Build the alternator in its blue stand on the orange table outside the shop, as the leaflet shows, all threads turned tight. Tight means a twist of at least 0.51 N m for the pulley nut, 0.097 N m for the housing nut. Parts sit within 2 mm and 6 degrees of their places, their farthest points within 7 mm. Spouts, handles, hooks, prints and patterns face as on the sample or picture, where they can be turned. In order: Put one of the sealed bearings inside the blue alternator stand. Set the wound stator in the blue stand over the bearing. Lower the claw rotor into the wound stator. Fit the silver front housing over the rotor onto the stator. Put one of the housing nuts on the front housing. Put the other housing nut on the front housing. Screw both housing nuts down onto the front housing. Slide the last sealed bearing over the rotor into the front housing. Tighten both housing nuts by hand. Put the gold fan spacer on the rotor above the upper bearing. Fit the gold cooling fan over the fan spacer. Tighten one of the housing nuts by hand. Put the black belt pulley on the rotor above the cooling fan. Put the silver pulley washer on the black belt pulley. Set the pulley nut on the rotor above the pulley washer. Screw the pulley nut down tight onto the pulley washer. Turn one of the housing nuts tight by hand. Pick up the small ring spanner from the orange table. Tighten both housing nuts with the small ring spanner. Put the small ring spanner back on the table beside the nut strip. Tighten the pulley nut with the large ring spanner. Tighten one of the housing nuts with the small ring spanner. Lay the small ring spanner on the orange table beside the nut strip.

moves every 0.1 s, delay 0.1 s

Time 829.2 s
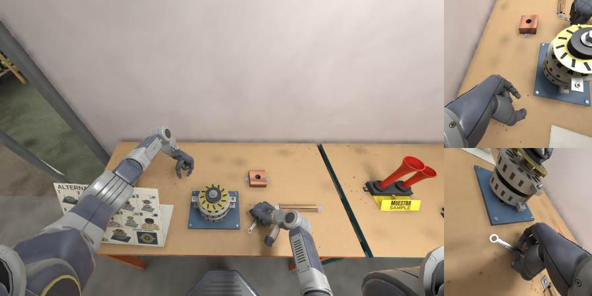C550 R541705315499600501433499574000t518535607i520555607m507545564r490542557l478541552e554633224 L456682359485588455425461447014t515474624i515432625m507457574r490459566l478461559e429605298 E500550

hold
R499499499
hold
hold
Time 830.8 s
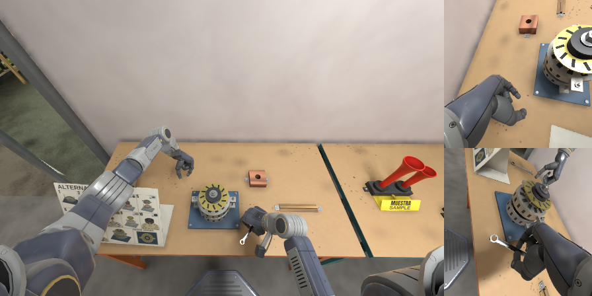C550 R528685300507599493427510568000t518535607i519555608m507545563r490543556l478542551e558629212 L456682359485588455425461447014t515474624i515432625m507457574r490459566l478461559e429605298 E500550

R469490486497497497500
R466492488496497497500
R465492490497497497500
R466493490497497498500
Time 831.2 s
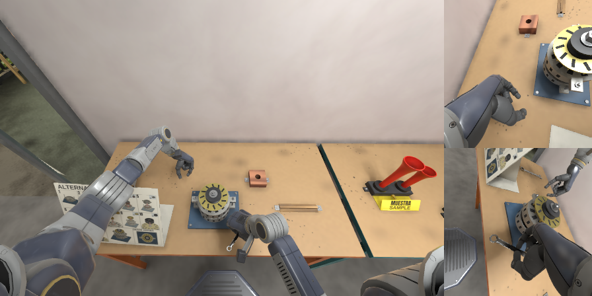C550 R515681294512599488425517564000t518535607i519555608m507545563r490543556l478542551e561629214 L456682359485588455425461447014t515474624i515432625m507457574r490459566l478461559e429605298 E500550

R466494490497497498500
R465494492497497497500
R464495494496497497500
R464496496495497497500
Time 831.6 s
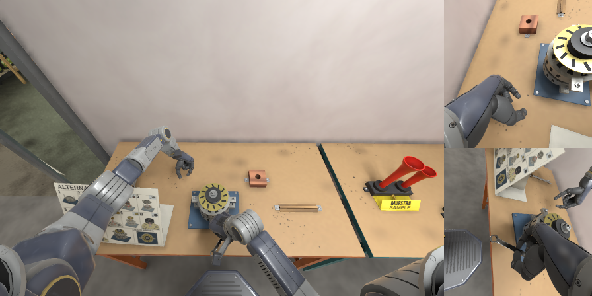C550 R500679290517597484423523560000t518535607i519555608m507545563r490543556l478542551e561632224 L456682359485588455425461447014t515474624i515432625m507457574r490459566l478461559e429605298 E500550

R464497498495496496500i500495498
R463498500495496496500
R463499502495496496500
R464499503495495496500
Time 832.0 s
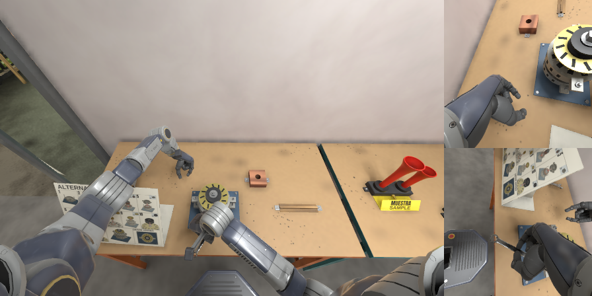C550 R484678290525594478422533553000t518535607i519555608m507545563r490543556l478542551e556635242 L456682359485588455425461447014t515474624i515432625m507457574r490459566l478461559e429605298 E500550

R464499504495495496500
R468500507495495496500
R474500510495496496500
R482500512
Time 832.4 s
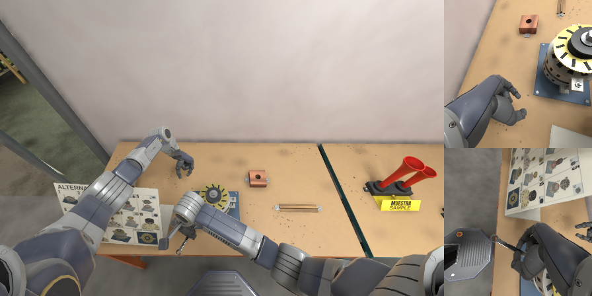C550 R470678292534590473421542544000t518535607i519555608m507545563r490543556l478542551e545632261 L457682359485588455425461447014t515474624i515432625m507457574r490459566l478461559e429605298 E500550

R488500514
R494501515
R497501516
R499501517
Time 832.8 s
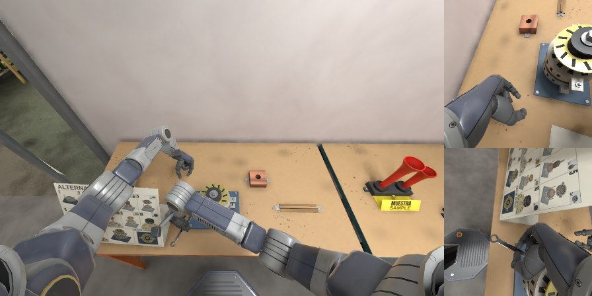C550 R465679299535589472421544543000t518535607i519555608m507545563r490543556l478542551e538628269 L457682359485588455425461447014t515474624i515432625m507457574r490459566l478461559e429605298 E500550

R499501517
R499501516
R499500514
R500500508
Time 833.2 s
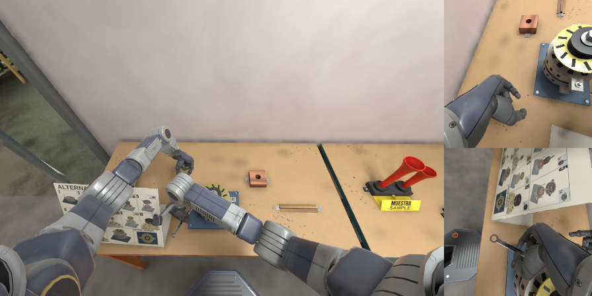C550 R464679306535590472421544543000t518535607i519555608m507545563r490543556l478542551e536625273 L457682359485588455425461447014t515474624i515432625m507457574r490459566l478461559e429605298 E500550

hold
hold
hold
hold
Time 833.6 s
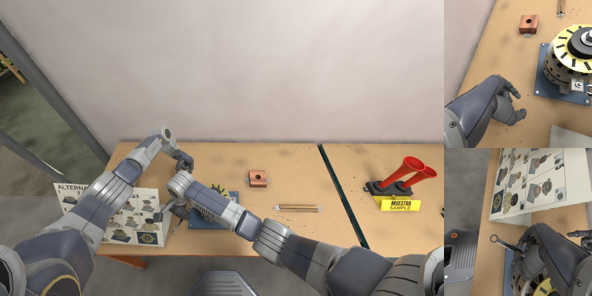C550 R463679308535590472421544543000t518535607i519555608m507545563r490543556l478542551e535624275 L457682359485588455425461447014t515474624i515432625m507457574r490459566l478461559e429605298 E500550

hold
R502499498
hold
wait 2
R501498500503501502500
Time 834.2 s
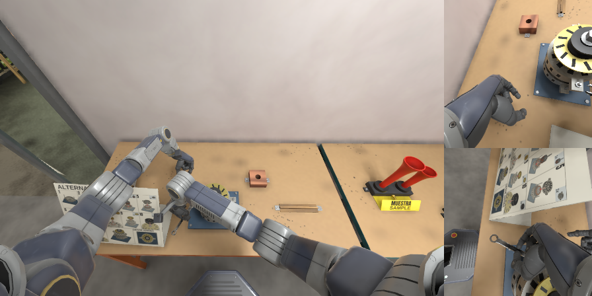C550 R464679308535590472421544543000t518535607i519555608m507545563r490543556l478542551e535624274 L457682359485588455425461447014t515474624i515432625m507457574r490459566l478461559e429605298 E500550

R501498501506503504500
R502499502505502503500
R504500503503501501500
R503499505
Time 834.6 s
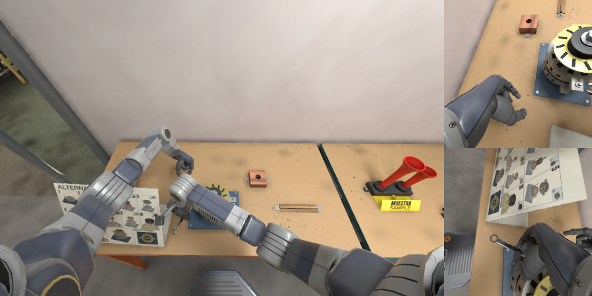C550 R464679309531592476421538547000t518535607i519555608m507545563r490543556l478542551e537626272 L457682359485588455425461447014t515474624i515432625m507457574r490459566l478461559e429605298 E500550

R502499505
hold
hold
hold
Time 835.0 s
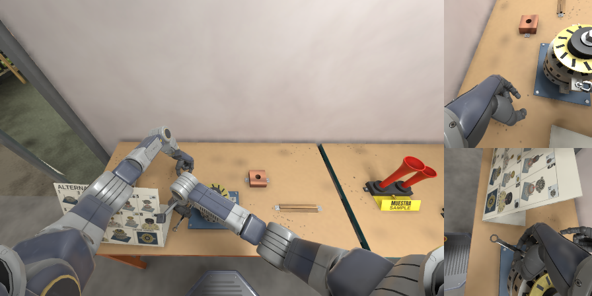C550 R464679311530593477421538548000t518535607i519555608m507545563r490543556l478542551e538626273 L457682359485588455425461447014t515474624i515432625m507457574r490459566l478461559e429605298 E500550

R501501499
R501502499500499500500
R501501500
R502500502
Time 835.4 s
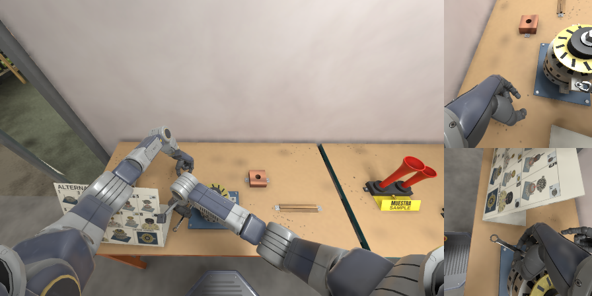C550 R464680311531592478420538547000t518535607i519555608m507545563r490543556l478542551e537626273 L457682359485588455425461447014t515474624i515432625m507457574r490459566l478461559e429605298 E500550

R502499503
R502499504
R502499502
hold
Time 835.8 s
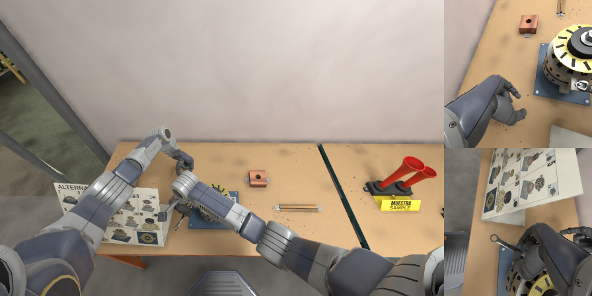C550 R465680312531593478420538547000t518535607i519555608m507545563r490543556l478542551e537626273 L457682359485588455425461447014t515474624i515432625m507457574r490459566l478461559e429605298 E500550

hold
hold
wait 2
R501499501
R501499502500501500500
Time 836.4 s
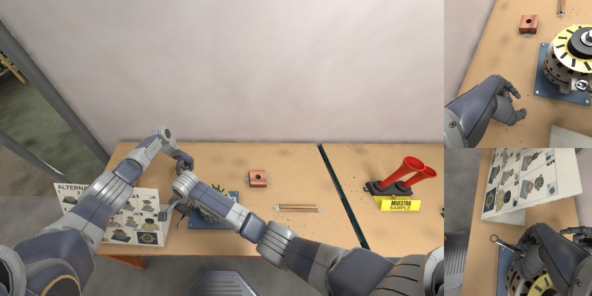C550 R465680312531593478420538547000t518535607i519555608m507545563r490543556l478542551e537626273 L457682359485588455425461447014t515474624i515432625m507457574r490459566l478461559e429605298 E500550

R501499503
R502499502
hold
hold
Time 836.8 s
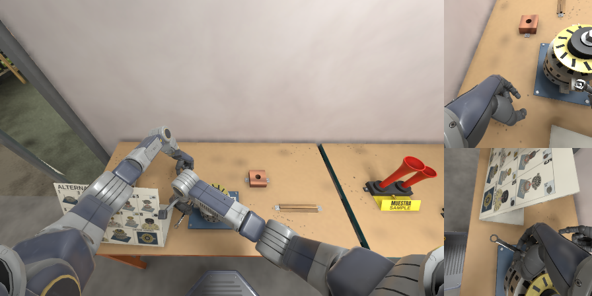C550 R465680314531592477421538548000t518535607i519555608m507545563r490543556l478542551e537625274 L457682359485588455425461447014t515474624i515432625m507457574r490459566l478461559e429605298 E500550

hold
R500499501500502500500
R499499502500504500500
R499499503500505500500
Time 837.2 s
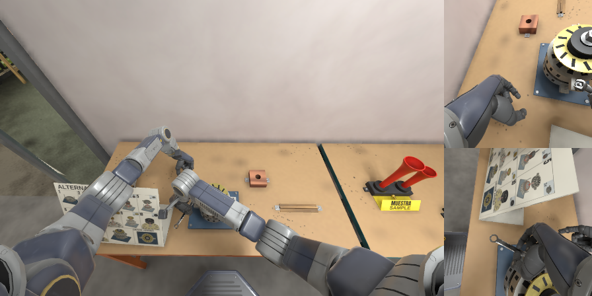C550 R465680314530592477421538549000t518535607i519555608m507545563r490543556l478542551e537625274 L457682359485588455425461447014t515474624i515432625m507457574r490459566l478461559e429605298 E500550

R499499503501506500500
hold
R500499501
hold
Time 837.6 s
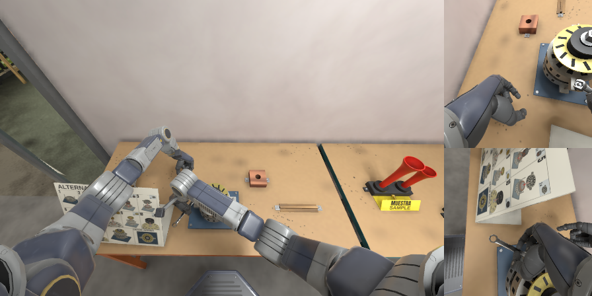C550 R464680315529592475425538554001t518534607i519555608m507545563r490543556l478542551e536625275 L457682359485588455425461447014t515474624i515432625m507457574r490459566l478461559e429605298 E500550

hold
R500499501500502500500
R498499502500505500500
R498499502500505500500
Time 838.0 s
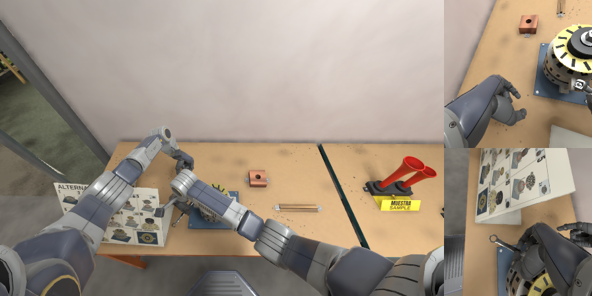C550 R464680315529592475426538555001t518534607i519554608m507545563r490543556l478542551e536625275 L457682359485588455425461447014t515474624i515432625m507457574r490459566l478461559e429605298 E500550

R498498502500505501500
hold
hold
hold
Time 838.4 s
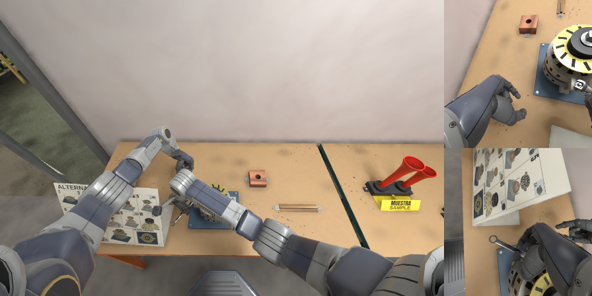C550 R463680315527592473429538559001t518534607i519554608m507545563r490543556l478542551e535624275 L456682359485588455425461447014t515474624i515432625m507457574r490459566l478461559e429605298 E500550

R499499501500502500500
R498499501500503500500
R498499501501504500500
R498498501501504500500
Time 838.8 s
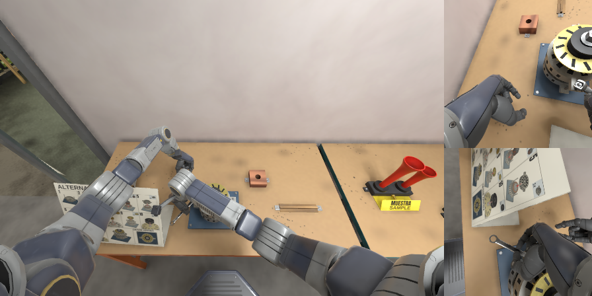C550 R462680315527592472431539561001t518534607i519554608m507545563r490543556l478542551e535624275 L456682359485588455425461447014t515474624i515432625m507457574r490459566l478461559e429605298 E500550

hold
hold
R499499500
hold
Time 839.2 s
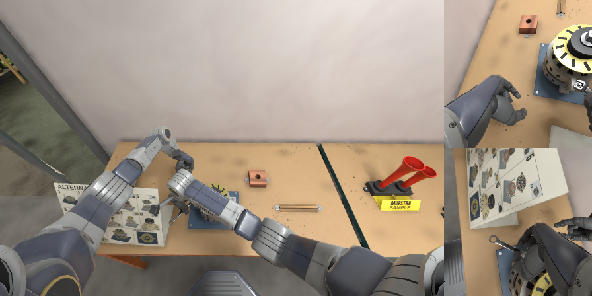C550 R462680316526592472433538563001t518534607i519554608m507545563r490543556l478542551e534624275 L456682359485588455425461447014t515474624i515432625m507457574r490459566l478461559e429605298 E500550

hold
R498499500500501501500
R498499500500503501500
R498499500500503500500
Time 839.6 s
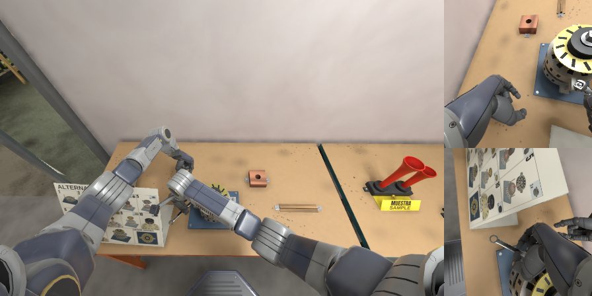C550 R462680316526592472433538564001t518534607i519554608m507545563r490543556l478542551e534624275 L456682359485588455425461447014t515474624i515432625m507457574r490459566l478461559e429605298 E500550

R497499500500503500500
hold
hold
hold
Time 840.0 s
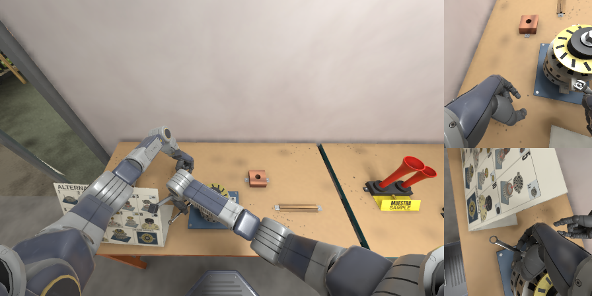C550 R461680316524592470436538566001t517534607i519554608m507545563r490543556l478542551e533624275 L456682359485588455425461447014t515474624i515432625m507457574r490459566l478461559e429605298 E500550

R499497498500497500500
R500496496500494500500
R501497495501493501500
R502498495500493501500
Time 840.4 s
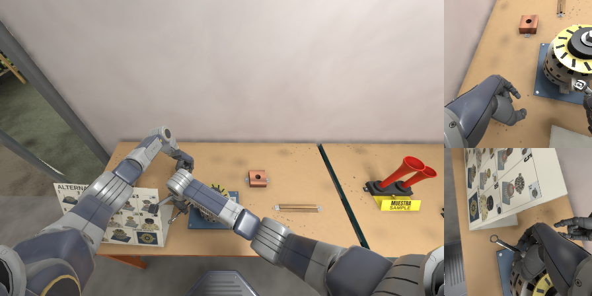C550 R461680316526592471433539564001t517534607i519554608m507545563r490543556l478542551e534624275 L456682359485588455425461447014t515474624i515432625m507457574r490459566l478461559e429605298 E500550

R503499496500495500500
hold
hold
hold
